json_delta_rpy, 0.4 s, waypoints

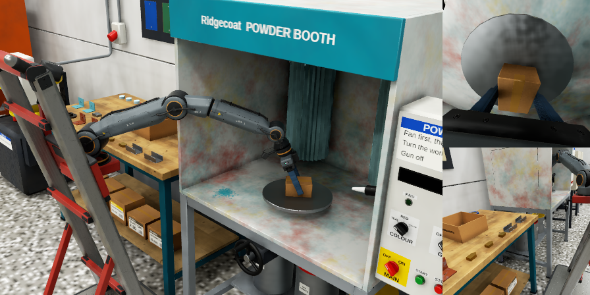R 610 -703 974, 26 -32 -91, 77 64 0, 80. Camera -923 -1823 1923, 64 67 -38, 72 -69 0

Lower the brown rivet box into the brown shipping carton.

{"arm": {"position": {"x": -0.8, "y": 0.4, "z": 12.2}, "rotation": {"roll": -0.1, "pitch": 0.1, "yaw": 0.0}, "grip": 0.55}}
